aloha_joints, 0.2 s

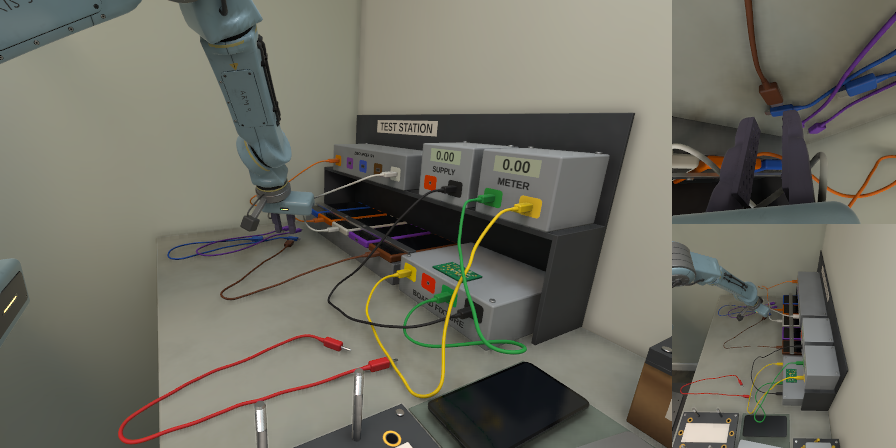R joints -1 55 33 98 -54 19 5, 607 273 49, 25 34 -91, -80 60 1, 20. Torso joints 574. Base. Camera 380 -433 275, 44 85 -28, 89 -45 2
[-0.014, 0.964, 0.583, 1.707, -0.936, 0.328, 0.079, 0.27, 0.574, 0.000, 0.000, 0.000]

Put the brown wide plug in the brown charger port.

[-0.013, 0.969, 0.584, 1.705, -0.938, 0.326, 0.073, 0.27, 0.574, 0.000, 0.000, 0.000]
